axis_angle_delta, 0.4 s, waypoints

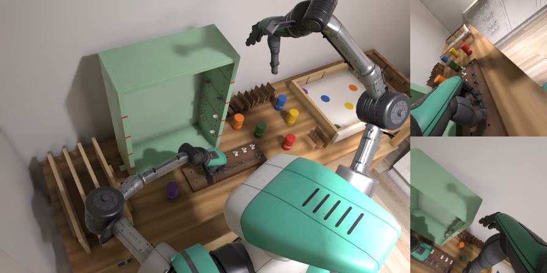R 467 -169 558, 0 0 -100, 100 0 0, 96, tips 15 -12 123, 21 106 124, 4 106 125, -13 107 122, -28 104 102. L 431 -85 42, -1 -5 -100, -5 100 -5, 9, tips 15 -30 124, 15 -65 126, 7 -44 74, -10 -41 66, -21 -39 60. Base. Camera -32 327 1126, 47 -34 -81, -46 -88 10

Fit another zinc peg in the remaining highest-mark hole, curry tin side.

right position: 0.0 0.0 0.0
left position: 0.0 0.0 0.0; gripper: 0.1; thumb: 0.0 -0.5 0.0; index: 0.0 0.7 0.0; middle: 0.0 0.0 0.0; ring: 0.0 0.0 -0.1; little: 0.0 0.0 0.0
base: 0.0 0.0 0.0
